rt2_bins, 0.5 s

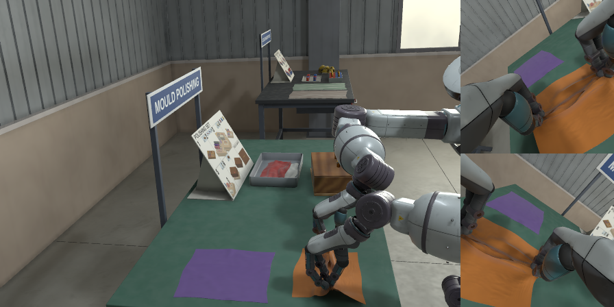R 632 323 41, 1 0 -100, 100 -8 1, 0, tips 19 50 154, 30 60 154, 5 60 154. L 640 516 41, 1 0 -100, -100 8 -1, 0, tips 20 -45 151, 31 -55 152, 6 -57 153. Base. Camera 627 1549 733, 22 -92 -31, -98 -21 -6

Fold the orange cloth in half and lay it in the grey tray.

0 126 128 143 128 128 128 255 128 128 128 128 128 128 128 128 128 128 127 143 128 128 128 255 128 128 128 128 128 128 128 128 128 128 128 128
